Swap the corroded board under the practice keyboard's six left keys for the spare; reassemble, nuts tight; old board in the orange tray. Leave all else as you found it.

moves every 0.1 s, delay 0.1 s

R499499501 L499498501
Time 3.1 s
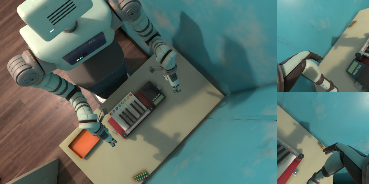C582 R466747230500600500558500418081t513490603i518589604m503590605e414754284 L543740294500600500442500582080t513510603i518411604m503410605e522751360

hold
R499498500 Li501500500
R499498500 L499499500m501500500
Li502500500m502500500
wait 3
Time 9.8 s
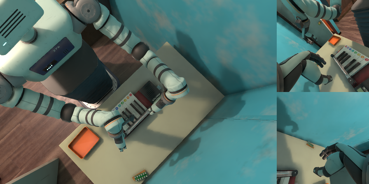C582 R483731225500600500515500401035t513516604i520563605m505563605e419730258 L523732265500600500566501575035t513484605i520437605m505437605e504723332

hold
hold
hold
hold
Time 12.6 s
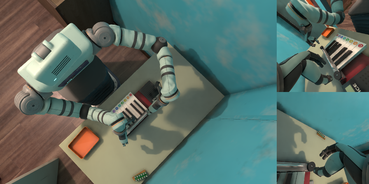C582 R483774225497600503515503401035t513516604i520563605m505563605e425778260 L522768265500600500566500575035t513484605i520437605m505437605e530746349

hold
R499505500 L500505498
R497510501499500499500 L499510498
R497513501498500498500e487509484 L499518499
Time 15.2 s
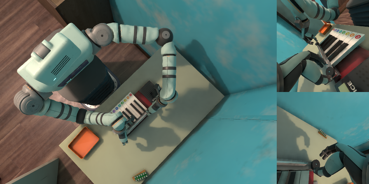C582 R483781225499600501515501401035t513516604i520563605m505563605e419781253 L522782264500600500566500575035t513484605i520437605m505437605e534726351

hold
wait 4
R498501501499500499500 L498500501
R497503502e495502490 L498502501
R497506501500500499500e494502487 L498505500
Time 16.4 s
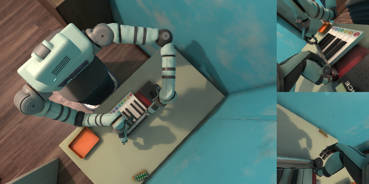C582 R482786225500600500515500401035t513516604i520563605m505563605e416782249 L522786264500600500566500575034t513484605i520437605m505437605e534729351

hold
R499499500
hold
Rt500503500i500497500m500497500 Lt500497500i500503500m500503500
Rt500505500i500495500m500495500 Lt500495500i500505500m500505500
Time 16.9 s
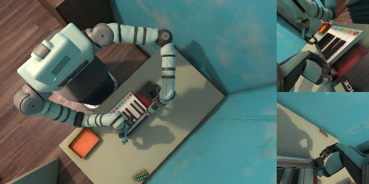C582 R482786225500600500515500401034t512516604i520563605m505562605e415783249 L522786264500600500566500575034t513484605i520437605m505438605e534729351

Ri500495500m500495500 Lt500495500i500505500m500505500
Rt500504500i500495500m500495500 Lt500495500i500505500m500505500
Rt500499500i500495500m500495500 Lt500499500m500503500
Rt501512497i499494498m500495498 Lt501490498i499504499m500504499
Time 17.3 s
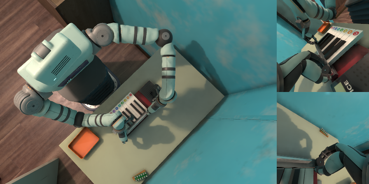C582 R483786225500600500515500401025t512519605i520557606m505557606e415783249 L522786264500600500566500575025t513481605i520443606m505443606e534729351

Rt502522493i499491497m500491496 Lt502480494i499508498m500508497
Rt503526491i499489496m500489495 Lt503472490i499511496m500511495
R498498500500497500500 L498498500500497500500t503471488i499513495m499513494
R499497499500478499500t504527490i498487496m499487495 L499499499501478500500t503469486i498514495m499514493
R499498500500462499500t504530488i498485495m499486494 L499499499501461500500t503466485i497515495m499515493
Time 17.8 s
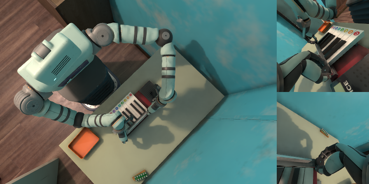C582 R483786225501600500528500404021t512522604i520555605m505556605e412782242 L522787264499600501555500583020t514478604i521445605m505444605e534727353

R498498500500471500500t505534485i498484495m499484493e477484450 L498498499499471500500t503467485
R499498500501488501500t505534484i497482494m500484492
Rt504534484
Ri497482493
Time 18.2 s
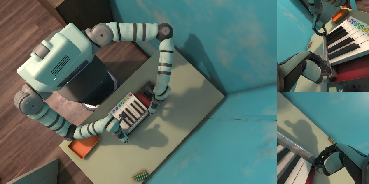C582 R482787225500600500552500415021t513522604i520556605m506555605e406779230 L522786264499600500532500595020t513478604i519445605m505445604e534724356

R499498501500500499500
R500498501e498484478
Rt504532486i497484494m498485493e497466460 Le500498496
Rt505530487i497485495e498455456
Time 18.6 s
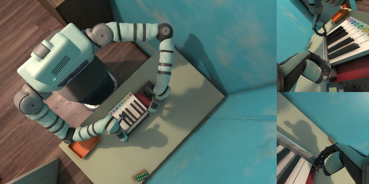C582 R482787225501600500552499415020t511523604i521555605m506556605e405772222 L522786264499600500532500595020t513478604i519446605m505445604e534724356

Rt506529488i497486495m498486494e500449460
Rt506527489i497487495m499487494e502446466
Re505443473
Re507442480
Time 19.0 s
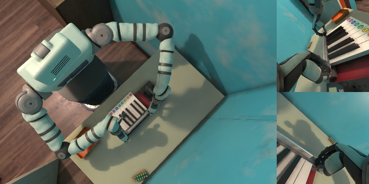C582 R482787225501600499552499415020t511523604i521555605m504555605e405755209 L522786264499600500532500595020t513478604i519446605m505445604e534723356

Rt507531486i497484494m501485493e509443486
Rt507533485i497482494m501484493e510446493
R499498499t507534484e507464498 Lt502467485i499514495
Re503485500
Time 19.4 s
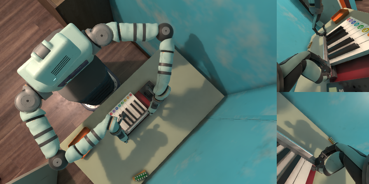C582 R482786225501600500552499415021t512523604i520556605m506555605e409731203 L522786264499600500532500595020t513478604i519446605m505445604e534723356

hold
Rt506532486i498483494m498485493
Rt506530486i498484494 Lt502468486i498513495m500514494
R499498500500495500500t506529488i497485495m499486494 L499498499500495500500
R499498500500482500500t506528489i497486495m500487495 L499498500501481500500
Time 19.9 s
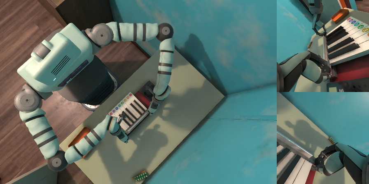C582 R482786225501600500553500415020t512523604i521555605m505555605e408727203 L522786264499600500531500595020t513478604i521446605m505444605e534723356

R499498500500469500500t505527489m500488495 L499499500501468499500t502469486m500513494
R499498500500461500500 L498499500501459499500
R500498501500457500500 L499499500500454500500
R500498501500454500500t503529488i497484495m499487494 L500498500499451500500t506469486m499516493
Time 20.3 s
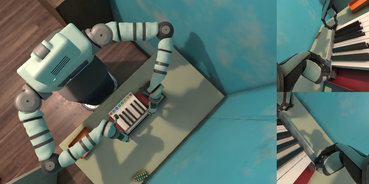C582 R482786225500600500586500449021t515522604i521556605m506555605e397729198 L522786264500600501481499598019t509477604i521446604m506443605e534721356

R499498501500453500500t503531486i497483494m499486493 L500498500499450499500t507468485i497513495m498517492
R499498501500453500500 L500499500500450499500
R499498501500455499500t503532485i498482493 L500498501500452499500
R500498501500460499500t503533485i498481493m500485493 L500498501500457499500
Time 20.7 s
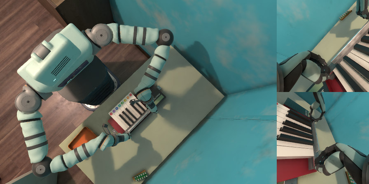C582 R482786225499600500599501517020t515523604i520557605m505555605e391727197 L522786264499600499420500560019t510477604i520446605m504443605e533724343

R500497502500469499500 L500498501501467499500
R499497502500483500500 L500498501501482500500
R499497502500494500500t502532485 Lt506468485i497515495
Rt502530487i496483494m499486493
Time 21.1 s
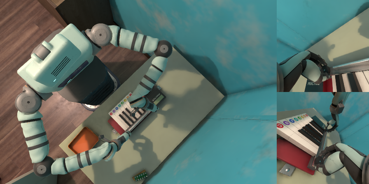C582 R483786225501600501586499551020t514523604i521556605m506555605e393729197 L522786264500600500403500524019t511476604i520445605m504443604e532724335

Rt502528488m499487494 L499498502
Rt501519494i498489497m499491497 Lt503478492i499511497m501511496
Rt501505499i501497499m500498499 Lt500495499i500503499m500503499
Rt501500500i501500500m501500500 Lt499501500i501500500m500499500
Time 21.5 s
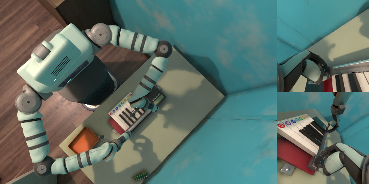C582 R482786225501600501585499552021t513522604i520557605m506556605e393730197 L522786264500600500403500524020t513477604i520444605m504443605e532723335

Rt501499500i501501500m501501500 Lt499501500i500499500m499499500
Rt500499500i500502500m500502500 Lt499501500i500499500m500498500
Rt500499500i500503500m500502500 Lt499502500i499498500m500498500
Rt500494500i500507500m500506500 Lt499508500i500493500m500493500
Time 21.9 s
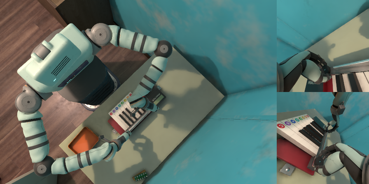C582 R483786225501600501585499552026t514520605i521558605m506558606e393730197 L522786264500600500403500524025t512479604i520442605m503441605e532723335

Rt499493500i499509500m499507500 Lt500507500i500492500m501494500
Rt499495500i498508500m499505500 Lt501505500i500495500m501496500
Rt499498500i498507500 Lt501501500i500499500m501500500
R500500501499506500500i499507500 L501499501500500502500m501501500
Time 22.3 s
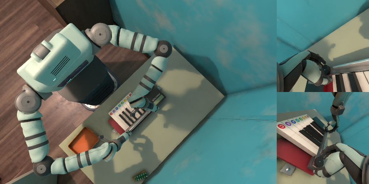C582 R482786225501600501585499552038t513514605i519564605m505565606e393729197 L522786264500600500403500524037t512485604i520435605m504435605e532724335

R500501501499525501500t500501500 L503501500502500508500
R501501502499538502500 L505502499503501513500
R504501502498527507500 L507502494503505513500
R507501501498510513500i501497500 L506501490502509510500
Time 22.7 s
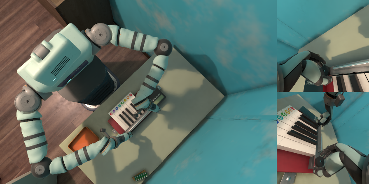C582 R483787225498600500598502518040t513515605i519569605m505565606e392726197 L523787263487599504404486525037t512486604i520436605m505436605e532724337

R508502497498506514500i501495500 L506500489501511505500
R508500493499509511500 L507499490500511501500
R509499492499511506500i500497500 L509498493500511500500t503495500
R511499494500511502500 L511497495500511499500t504491500
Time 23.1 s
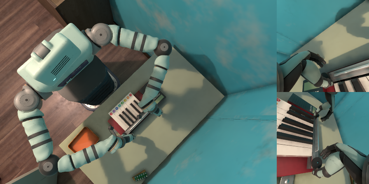C582 R486788222479598500598521503041t513512605i520565605m505565606e404721200 L526788259481598509412479542045t513493605i520436605m505436605e532727337

R512498497500512500500t500504500 L511498500500511499500t500489500
R512498501499512499500t500506499 L509499504499511500500t497488499
R510498506499511499500t502507499 L507499508499512500500t493489499
R507498509500511500500t504508500 L504499512500512499500
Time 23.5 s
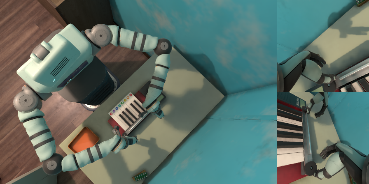C582 R490788221479598503597521486039t507513604i520564605m505565606e408720202 L529787258482598511420479556035t524484604i520436605m505436605e533728340

R503498511500512500500t507506500 L500500514500512499500
R499498512500512500500t511504501 L494501514500512500500t486503500
R494498512500512500500t513500501 L489501512500512500500t486510501
R489498510500512499500t512494502e500494500 L485501509500512500500t489516502
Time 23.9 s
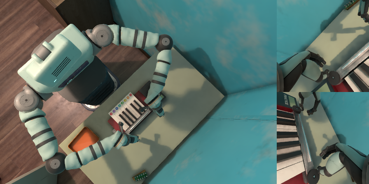C582 R492787224480598506593521472027t509525603i520564605m505565606e410719203 L529787262485598514429479568020t513468601i520436605m505436605e533727344

R485499505500512499500t508490502e498494499 L483500503500512500500t494520503
R484499500500511500500t503488501 L484499497500512500500t500517502
R485500495500511500500t499488501 L487498493500512500500t504511501
R489500492500511500500t497492500 L491499491500511500500t507501501
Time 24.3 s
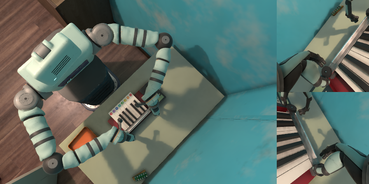C582 R485787225482598510586521454037t520515604i520564605m505565606e408715202 L523788262488598517445479581041t506490604i520436605m505436605e533729346

R493499490500511500500t495495500 L495499489500511500500t507497501
R496498490500512500500t495499500 L498499488500512500500t505495500
R499498489500512500500t495502500 L502498489500511500500t504493500
R503498488500511500500t495505500 L505498490500510499500t502491500
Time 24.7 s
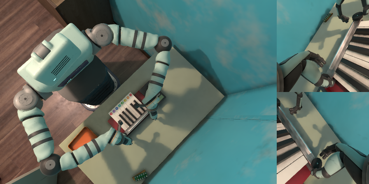C582 R484787222484598513578521441044t516508605i520564605m505565606e407714202 L521788258490598519458479588044t513492605i520436605m505436605e533730343

R506499490500511500500t497507500 L508498493499509499500t499490499
R508499493500511500500t499509500 L511498498499506500500t496490499
R510498497500511500500t502510500 L512499504t492492499
R510498502499511500500t504510500 L511500509500501500500t490496500
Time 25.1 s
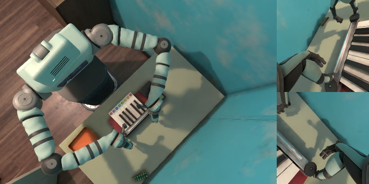C582 R486787217486598516565521427041t506511604i520564605m505565606e410714204 L525787255493598519468480592031t519480604i520436605m505436605e533731342

R507498507499512500500t507508500 L507500514t489501500
R504498511500512500500t510504500 L502500517t490506501
R500498513500512500500t510499501 L497500517t493512502e501496510
R496499514500511500500t509495501 L492500515t497517502
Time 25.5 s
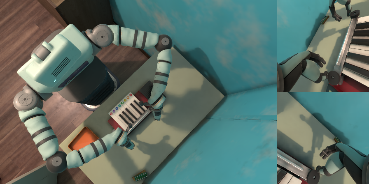C582 R489787218489598518553521418027t510525603i520564605m505565606e414713206 L527787259493598519468479592022t508471602i520436605m505436605e533730345

R491499513500511500500t506490502 L488499510t502518502
R488499511500511500500t502488502 L486498504t505514501
R486499505500510500500t497488501 L487498497t507509501
R486499501500509500500t495490500 L490498493t505500501
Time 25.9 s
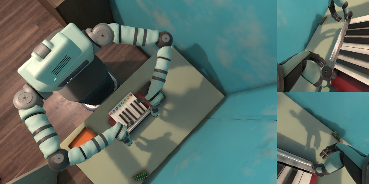C582 R486787223492598519539521410034t520517605i520564605m505565606e416710208 L523788262493598519468480593041t508490604i520436605m505436605e534729348

R488499497t494494500 L494499490t503495500
R491499493500502500500t494497500 L498499488t502494500
R494499490t495500500 L502498488t501494500
R498499488t497502500 L507498490t500492500
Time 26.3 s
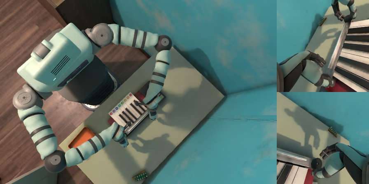C582 R481787221493598520532521408044t513508605i520564605m505565606e413709206 L521787257492598519468479592044t515492605i520436605m505436605e533730343

R503499488t498505500 L510499493t498490499
R507498490t500506500 L512499498t495490499
R510498493t502509500 L513499503t492491499
R513499498t505510500 L512499508t488494499
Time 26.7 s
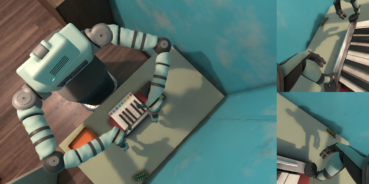C582 R482787216493598520532521408045t506507604i520564605m505565606e413710206 L524787255492598519468479592034t521483604i520436605m505436605e533730341

R513499505t508510500 L508500513t487500500
R510499511t513508500 L503500517t488505500
R507498515t516504501 L498501517t491511501
R502499517t515497502 L493501515t495516502
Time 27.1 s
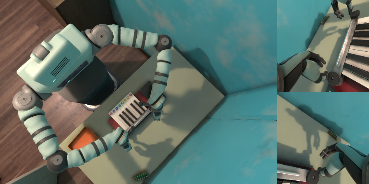C582 R487787218493598520532521408027t511525602i520564605m505565606e416711208 L526787259493598519468480592022t506471601i520436605m505436605e533729346

R496499517t510492502 L489500511t501519503
R491499514t504489502 L486498506t505517503
R488499508t500489501 L487498499t508511502
R487499502t495494500 L490498493t507501501
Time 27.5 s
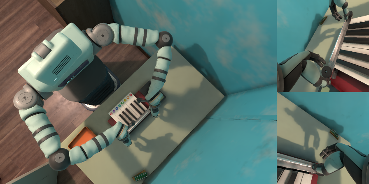C582 R486787223493598520532521408034t520518604i520564605m505565606e417710208 L523787263493598519468480593041t507490604i520436605m505436605e534729348

R489499497t493497500 L494499489t505495500
R492499493t492500500 L498499488
R494498490t492502500 L502498488t501494499
R497498487t493504500 L507498490t500492499
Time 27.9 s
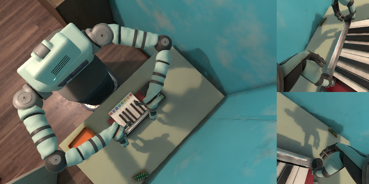C582 R481787221493598520532521408043t514509605i520564605m505565606e413709206 L521787257492598519468479592044t515492605i520436605m505436605e533730343

R502499486t495506500 L510498493t497490499
R507499488t498508499 L512498497t494490499
R511498493t502509499 L513499503t491491499
R512498498t505509500 L512500509t488494499
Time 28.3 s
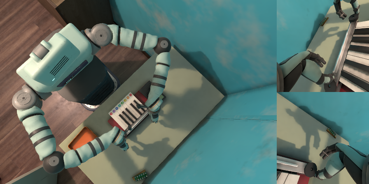C582 R483787216493598520532521408039t506513604i520564605m505565606e413710206 L524787255492598519468479592032t520480603i520436605m505436605e533730342

R512498505t507507500 L508500514t488500500
R510498510t508504501 L503500516t489506501
R506498514t509499501 L497500517t492511502
R501499516t508494501 L492500515t496515503
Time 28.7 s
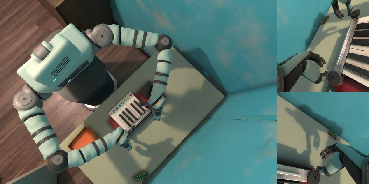C582 R487787217493598520532521408028t509524603i520564605m505565606e416711207 L527787259493598519468480592023t508472602i520436605m505436605e533729345

R495499516t506490502 L488499510t501517503
R490499513t502487502 L487499505t505514502
R487499508t498486502 L490498502t508509501
R488499503t495488501 Lt506500500
